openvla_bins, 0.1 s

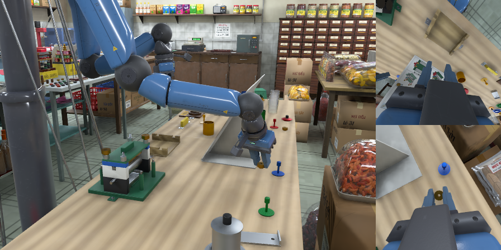R 227 111 1015, 29 72 63, 80 17 -57, 23. L -70 -111 1237, 11 96 24, -12 -23 97, 34. Base. Camera 1273, 1 -96 -28

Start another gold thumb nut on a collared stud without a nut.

125 133 125 128 128 128 0 128 128 128 128 128 128 91 128 128 128
